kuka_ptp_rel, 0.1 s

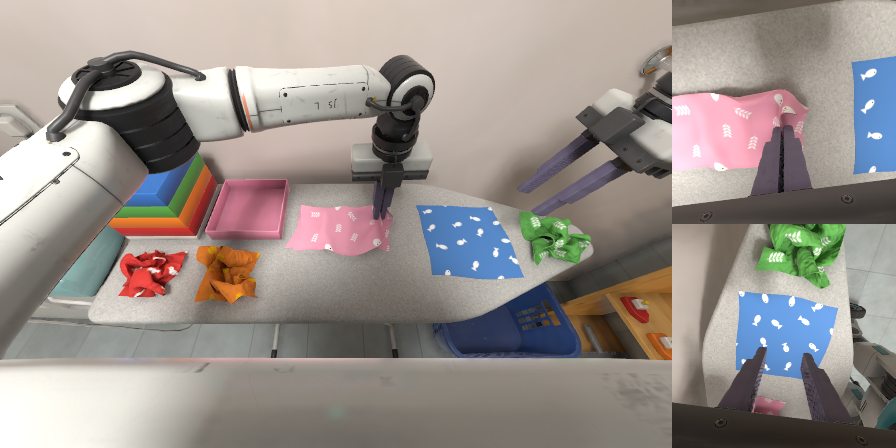R joints 124 74 -119 99 -67 87 -67, 424 -373 1030, 0 25 -97, -100 0 0, 45. L joints 92 -5 -93 71 -86 85 -105, 452 -97 948, -1 -4 -100, 0 -100 4, 2. Torso joints 387. Base. Head 0 55. Camera 142 0 1345, 57 0 -82, 0 -100 0

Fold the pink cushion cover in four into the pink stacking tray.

L: PTP_REL {A1 -0.28, A2 -0.74, A3 -0.42, A4 -0.52, A5 -0.40, A6 -0.27, A7 0.23}
L: GRIP(0.0)
